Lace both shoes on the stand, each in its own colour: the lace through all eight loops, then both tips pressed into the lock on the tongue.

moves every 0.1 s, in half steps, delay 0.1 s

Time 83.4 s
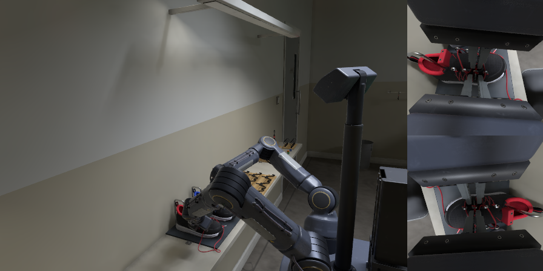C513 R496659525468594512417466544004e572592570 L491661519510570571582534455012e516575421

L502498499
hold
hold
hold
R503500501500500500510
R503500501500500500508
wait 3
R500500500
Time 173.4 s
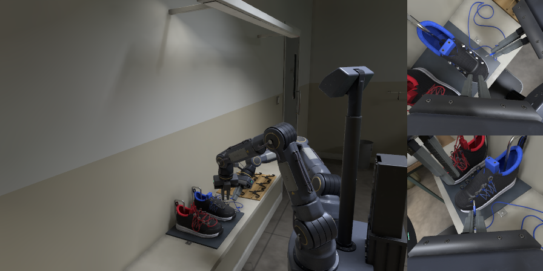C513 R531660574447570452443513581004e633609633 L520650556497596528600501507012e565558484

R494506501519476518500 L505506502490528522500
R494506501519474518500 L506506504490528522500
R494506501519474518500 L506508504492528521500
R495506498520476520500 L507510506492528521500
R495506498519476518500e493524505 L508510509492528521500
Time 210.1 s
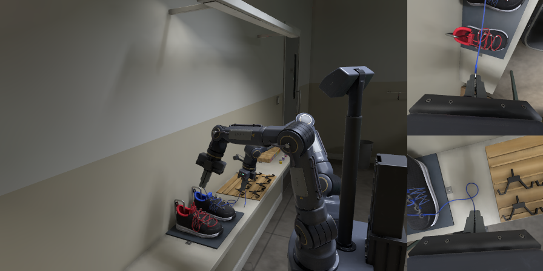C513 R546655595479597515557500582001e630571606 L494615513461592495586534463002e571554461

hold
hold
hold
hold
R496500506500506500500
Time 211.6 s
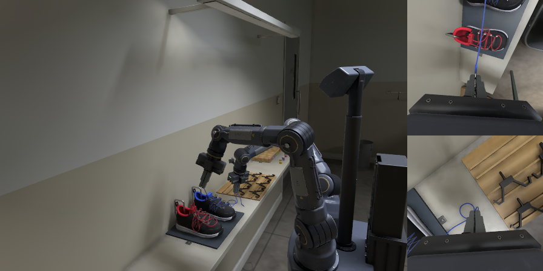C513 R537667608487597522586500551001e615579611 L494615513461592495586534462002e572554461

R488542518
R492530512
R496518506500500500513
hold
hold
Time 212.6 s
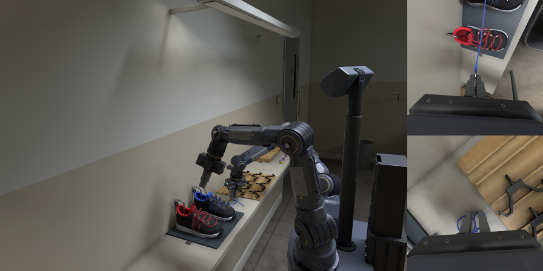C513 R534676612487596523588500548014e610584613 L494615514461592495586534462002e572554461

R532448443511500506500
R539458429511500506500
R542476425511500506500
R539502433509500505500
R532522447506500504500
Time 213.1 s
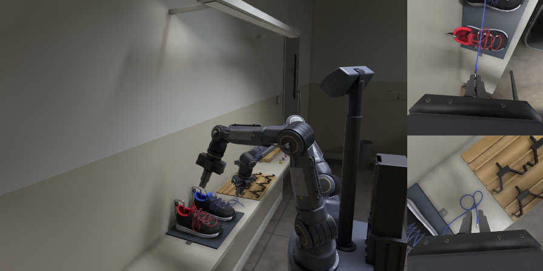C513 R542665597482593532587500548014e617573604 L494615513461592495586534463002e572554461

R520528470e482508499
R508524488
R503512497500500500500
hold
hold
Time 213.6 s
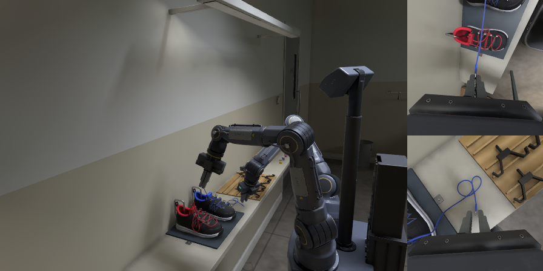C513 R546670590480591535587500548014e614573603 L493615514461592495586534462002e571554461

hold
L504514514502498499500
L505532531505494496500
L506552550508490492500
L508566560511486491500
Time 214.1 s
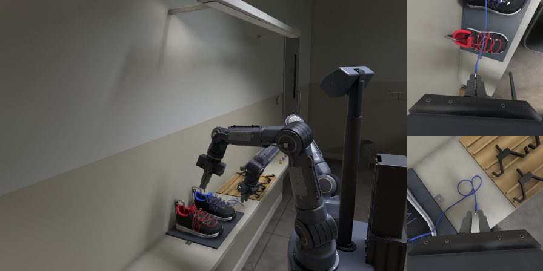C513 R546670590480591535587500548014e614573603 L494618517463593496587533465002e570554464

R502500499 L512578562514484487500
L515578559516482487500
L519580553518480486500
L523582549518480486500
L526578541519478483500
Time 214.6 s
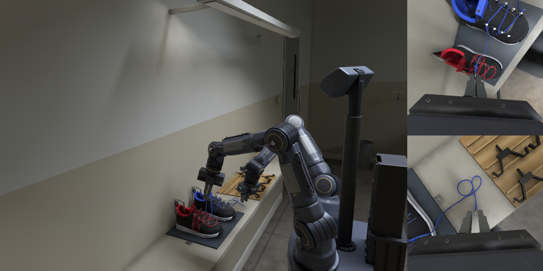C513 R546670590480591535587500548014e614573603 L497639533474597503595526483002e564557478

L531572530519478483500
L533570521521476482500
L535562511521476482500e485508506
L538554501521478482500
L543548492519480483500
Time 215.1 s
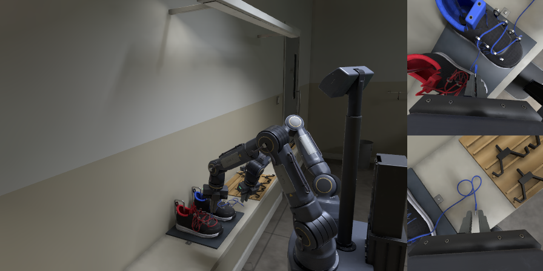C513 R546670590480591535587500548014e614573603 L505659541488598516599511508002e559560484

L553544481512486488500
R500500500500502500500 L560542472507492495500
R501508502500510500500 L543530479
R501518502500516500500 L516520491
R499526503500518500500 L502518499
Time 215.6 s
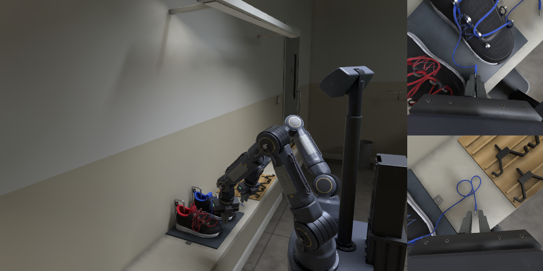C513 R546671590481592536589500546014e613573603 L518671537494597525598501520002e558560480

R501528502502514499500 L502518499499500498500
R502524499502508499500 L502514499
R502516499500504500500 L501508497
L501504497
R502502499
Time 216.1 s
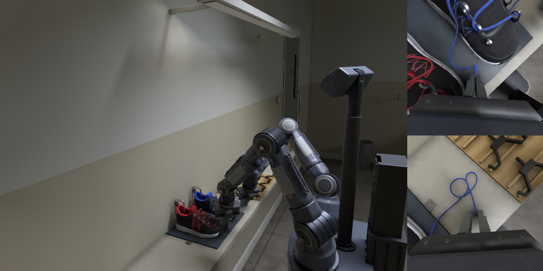C513 R546678591486591538593500536014e606576603 L518675537495597524598500520002e556561482

hold
R502502499500500500486 L502498499500500500510
hold
hold
hold
R502500499 L500494500501502502500
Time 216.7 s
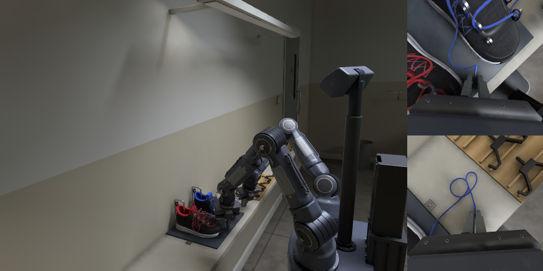C513 R546678591486591538593500536003e606576603 L518676536495597524598500520012e556561482

R500484496 L499476498503506503500
R499466492500498500500 L501456497509512505500
R495456485502488499500 L500448496511514506500
R494458476505476496500 L498450494511514506500
R491464474506468493500e505494496 L495460493509514505500
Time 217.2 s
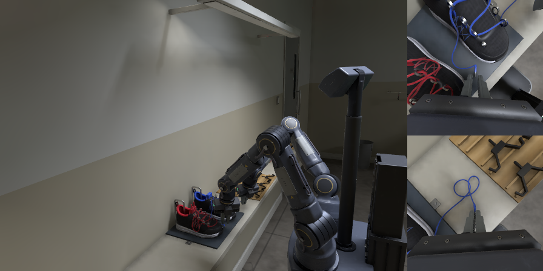C513 R545672589485591538592499539002e609574601 L518668536494595530599502513012e558559474

R492472475508466492500 L496468495508512503500
R491478474508464492500 L496472495508512503500
R488478468506464493500 L497474493509512505500
R488480466506464493500 L497478493509510505500
R488482466508464492500 L496480495509510505500
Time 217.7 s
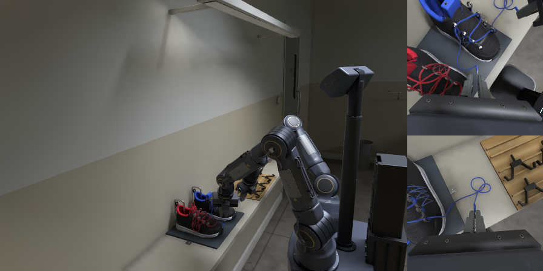C513 R542665582479590537575490566002e610572600 L516659535494592538600506501012e560557465

R488484466508464492500 L495482493508512503500
R487486464506464493500 L493484494508512503500
R484486463506466493500e484508498 L494486496509512505500
R484486463506464493500 L496488495509512505500
R484488463508464492500 L496490495509510505500
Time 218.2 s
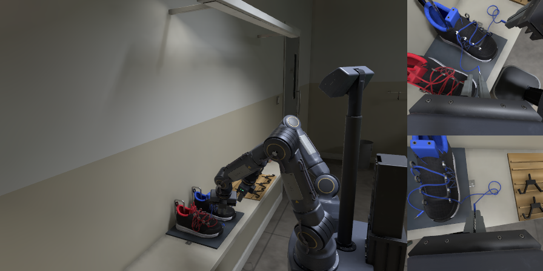C513 R538660572473590535547481586002e607572598 L514655534495589546599510491012e560558459

R484490463508464492500 L495490498508510503500
R482492464506464493500 L495492498508512503500
R482492464507464495500 L495494498509512505500
R482490464507464495500 L496496500509512505500
R482492469506464493500 L497498499508510503500
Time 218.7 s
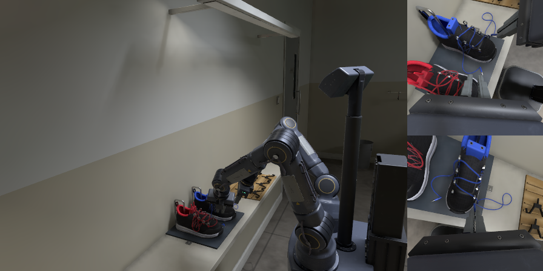C513 R533658562468590530514473595002e602574596 L512653533497585553597515481012e559558455

R483494470508464492500e478516501 L498498501508510503500
R483494470508464492500 L497500503509512505500
R482494473506464493500 L497500503509512505500
R483494475506464493500 L497500503509512505500
R483494477506464493500 L500500504507512506500
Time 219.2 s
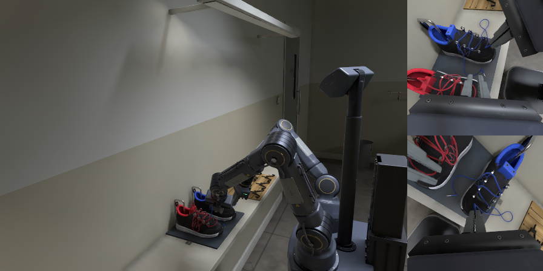C513 R528656554465590524479467592002e597577595 L511653533500580560594520473012e556560453

R482496479508466492500 L501502506506510504500
R484496483508466492500 L501502508508510503500
R485496485506464493500 L501504508508512503500
R484496487507464495500e484518509 L502502510509512505500
R483496490507464495500 L503502512509512505500
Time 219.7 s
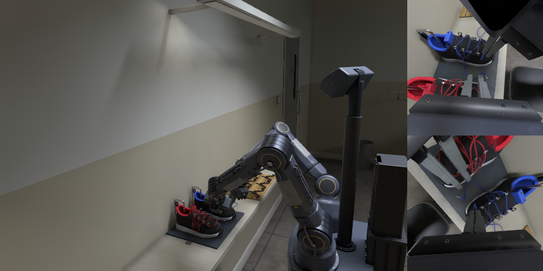C513 R522655549465592518448465578002e593580595 L510654535504576565590526464012e552562453

R484498494506464493500 L505502511509512505500
R486498497506464493500 L507502512508510503500
R487498499506468493500 L507500512508510503500
R489496500507472495500 L507502510506508504500
R494496501505480496500 L505500507503506503500
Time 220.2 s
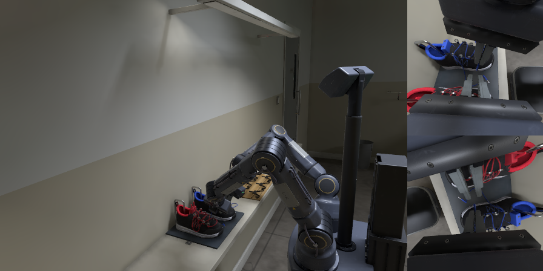C513 R518655547466593511423465554002e590584597 L511655538509571570584532457012e548564452

R498498501503488497500 L504500505503504501500
R498500501
L503498501
R502498499
hold
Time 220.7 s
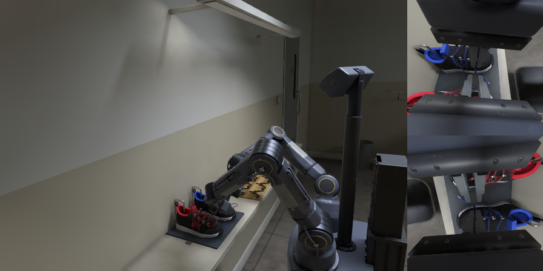C513 R516655548467594510417466545002e589585597 L512655540510569571583534455012e547565452

hold
hold
R503498501
hold
hold
R504500500
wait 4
L507502510
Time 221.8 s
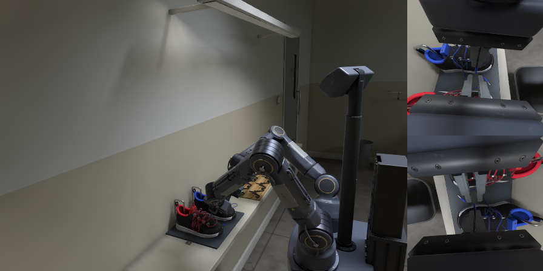C513 R517655548467594510417466545002e589585597 L512655540510569571583534455012e547565452

L512506519501502502500
L511510519
L506512513
L501510508
R502498499 L502506506e497502512
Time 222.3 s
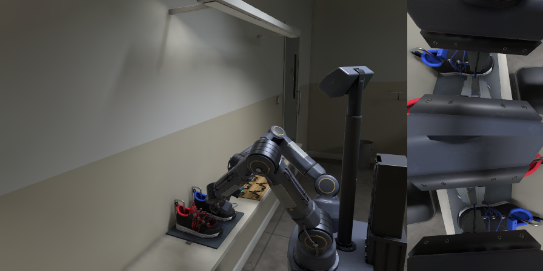C513 R517655548467594510417466545002e589585597 L513657543510569571582535455012e545566454

Le500500511
hold
hold
L502498499500500500488
hold
hold
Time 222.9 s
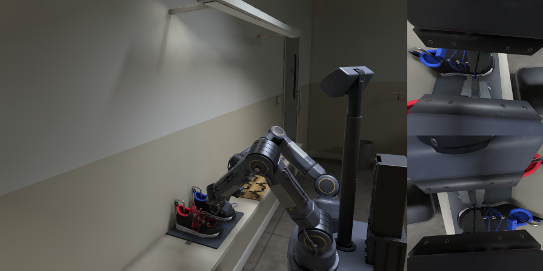C513 R517655548467594510417466545002e589585597 L513658544510569571582535455012e545566455

hold
hold
hold
R502498499500500500510
hold
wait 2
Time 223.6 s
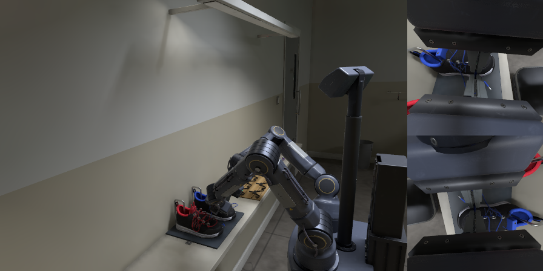C513 R517655548467594510417466545002e589585597 L513658544510569571582535455004e545566455

hold
hold
R504498505 L501500502
R510494513 L501502502
R516492521 L501506502
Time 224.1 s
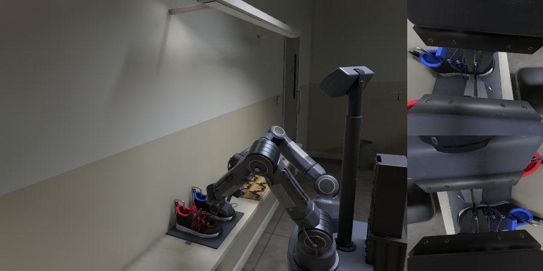C513 R517654549467594510417466545012e590585598 L513658544510569571582535455004e544566456

R518494527e520498520 L500510504
R517498530502500499500e520500520 L497516508
R515504530e515500515 L495520509500498500500
R513504525502502499500e514500512 L496520506
R510502518502502499500 L498514505
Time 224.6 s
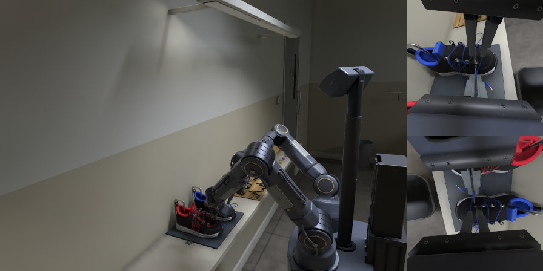C513 R521655556467594511417466545012e595584602 L512663546510569571582534455004e541568457

R506502508
L503502501
L502500499
hold
hold
hold
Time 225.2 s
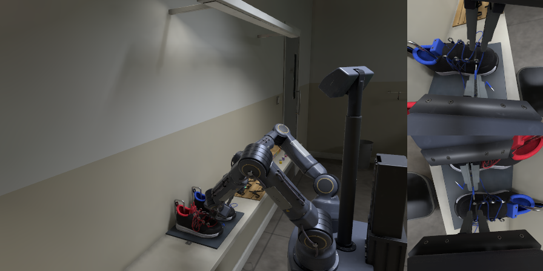C513 R521655557468594512417466545012e596584603 L512664546510569571583534455004e539570458

R501504502 L504498505
R499510503 L506500508502502499500
R497514503 L509498511
R496516502 L510496513
R496514500 L513494514
R495512498 L514492513
